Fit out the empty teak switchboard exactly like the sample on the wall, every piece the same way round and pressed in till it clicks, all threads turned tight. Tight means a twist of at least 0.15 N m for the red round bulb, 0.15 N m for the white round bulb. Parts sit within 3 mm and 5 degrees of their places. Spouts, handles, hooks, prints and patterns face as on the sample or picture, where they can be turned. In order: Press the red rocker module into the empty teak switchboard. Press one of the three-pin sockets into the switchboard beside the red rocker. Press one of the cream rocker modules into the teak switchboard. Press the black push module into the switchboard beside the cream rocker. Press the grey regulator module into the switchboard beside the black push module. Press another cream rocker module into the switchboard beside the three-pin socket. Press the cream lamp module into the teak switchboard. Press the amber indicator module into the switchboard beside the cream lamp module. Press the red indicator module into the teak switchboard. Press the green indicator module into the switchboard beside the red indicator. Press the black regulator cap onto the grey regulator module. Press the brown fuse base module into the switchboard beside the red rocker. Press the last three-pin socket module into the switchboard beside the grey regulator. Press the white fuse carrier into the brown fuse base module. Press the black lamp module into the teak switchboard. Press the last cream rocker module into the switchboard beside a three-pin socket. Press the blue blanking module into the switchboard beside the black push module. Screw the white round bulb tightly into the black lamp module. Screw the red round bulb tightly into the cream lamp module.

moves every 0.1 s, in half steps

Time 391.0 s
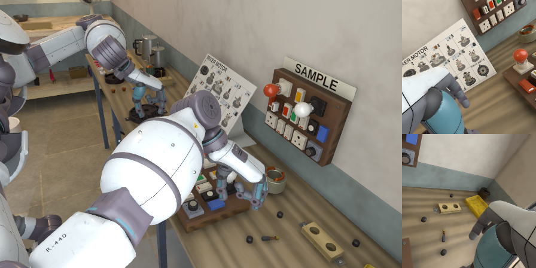C533 R530629378500600500593500464038t521518653i521598655m509555592e451591285 L459629484500600500411500454031t521477653i521407655m509445593e385582576

hold
hold
hold
hold
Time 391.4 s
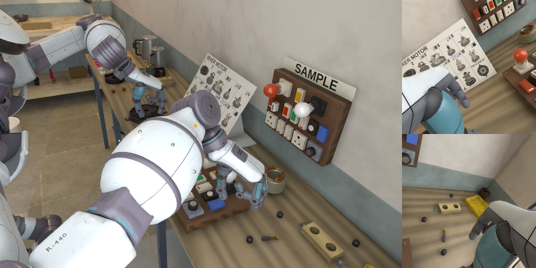C533 R530629378500600500593500464038t521518653i521598655m509555592e451591285 L459629484500600500411500454031t521477653i521407655m509445593e385582576

hold
hold
hold
hold
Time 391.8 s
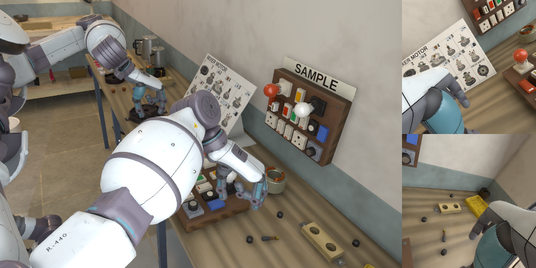C533 R530629378500600500593500464038t521518653i521598655m509555592e452591285 L459629484500600500411500454031t521477653i521407655m509445593e385582576

done
